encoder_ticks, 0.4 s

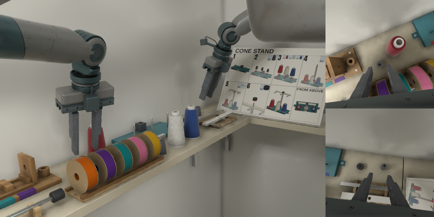R joints 90 53 -122 96 66 -40 47, 675 -367 96, 37 7 -93, 19 -98 0, 42. L joints 64 48 -93 120 49 -76 75, 534 224 77, 26 -1 -97, -5 -100 0, 42. Torso joints 824. Base. Camera -198 538 365, 76 -60 -25, -62 -78 -4
3067,2647,658,3145,2804,1588,2584,42,2776,2597,992,3414,2604,1188,2899,42,824,0,0,2048

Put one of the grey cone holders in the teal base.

3028,2629,665,3073,2802,1650,2548,42,2777,2597,991,3413,2603,1190,2899,42,824,0,0,2048
